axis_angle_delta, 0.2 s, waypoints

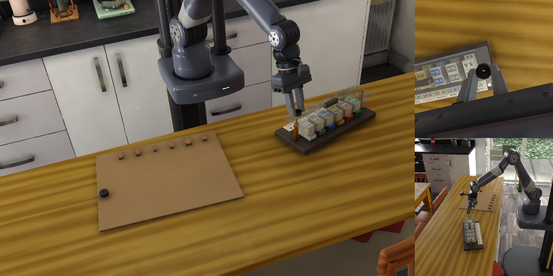R 564 176 132, 25 8 -96, 31 -95 0, 24. Base. Camera 1523 -341 823, -79 20 -58, 30 95 -9

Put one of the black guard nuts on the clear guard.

position: 0.0 -0.1 -0.8; gripper: 0.0
base: 0.0 0.0 0.0
